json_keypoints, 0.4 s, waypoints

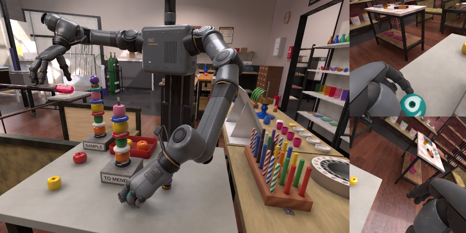R 553 -249 307, 0 0 -100, 100 0 0, 96, tips 17 -13 122, 29 106 123, 6 107 125, -18 107 121. L 673 215 29, -15 -47 -87, -98 19 6, 25, tips 15 -16 123, 26 -72 125, 6 -44 70, -13 -40 61. Camera 1005 492 401, -86 -40 -31, -43 90 3
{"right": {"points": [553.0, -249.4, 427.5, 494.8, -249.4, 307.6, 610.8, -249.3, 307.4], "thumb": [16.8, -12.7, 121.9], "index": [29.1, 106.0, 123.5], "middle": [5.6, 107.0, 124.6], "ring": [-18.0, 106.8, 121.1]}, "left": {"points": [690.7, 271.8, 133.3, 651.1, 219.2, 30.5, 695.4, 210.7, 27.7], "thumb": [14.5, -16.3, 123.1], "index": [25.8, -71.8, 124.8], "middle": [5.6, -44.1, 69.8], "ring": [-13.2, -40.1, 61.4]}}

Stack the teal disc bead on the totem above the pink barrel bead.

{"right": {"points": [552.1, -249.4, 427.9, 494.0, -249.4, 308.0, 610.0, -249.2, 307.9]}, "left": {"points": [692.1, 271.1, 222.0, 658.3, 218.3, 118.5, 688.3, 211.6, 116.7], "thumb": [19.5, -34.8, 120.3], "index": [24.8, -53.8, 119.8], "middle": [5.6, -44.1, 65.0], "ring": [-13.2, -41.1, 57.7]}}
